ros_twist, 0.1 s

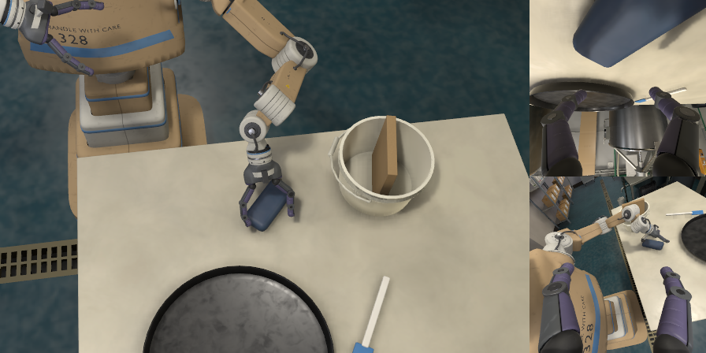R 280 18 463, 2 84 -55, 92 -23 -31, 126, tips 0 -74 146, 0 74 147. L 568 372 82, 67 8 -73, -11 99 1, 94, tips 0 55 146, 0 -55 147. Camera 1212 210 1529, -46 10 -88, 14 99 4

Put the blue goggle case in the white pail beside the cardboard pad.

right_twist: {linear: {x: 0.000, y: 0.000, z: 0.000}, angular: {x: 0.00, y: 0.00, z: 0.00}}
right_gripper: {position: 0.126}
right_thumb: {thumb_x: 0.000, thumb_y: 0.000, thumb_z: 0.000}
right_index: {index_x: 0.000, index_y: 0.000, index_z: 0.000}
left_twist: {linear: {x: -0.011, y: -0.019, z: 0.018}, angular: {x: 0.01, y: 0.14, z: -0.69}}
left_gripper: {position: 0.094}
left_thumb: {thumb_x: 0.000, thumb_y: 0.000, thumb_z: 0.000}
left_index: {index_x: 0.000, index_y: 0.000, index_z: 0.000}
